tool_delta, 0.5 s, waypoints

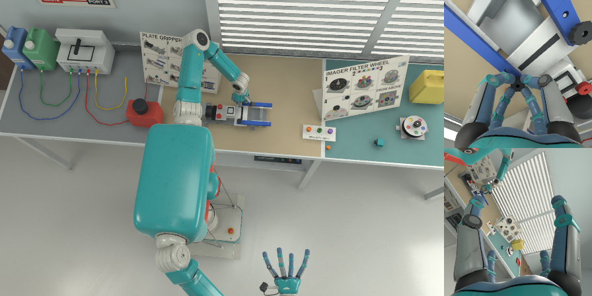R 137 1282 69, 0 7 100, 93 -36 3, 126, tips 0 -73 123, 72 0 123, 0 72 123, -72 0 123. L -5 1731 862, 1 100 1, -8 1 -100, 18, tips 0 15 123, 15 0 122, 0 -16 123, -16 0 123. Base. Camera 1814, -6 94 33, 100 6 0

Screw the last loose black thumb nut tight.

R500500500 L500500500501500627485t500487494i484501491m500517491r518500491 B500500500
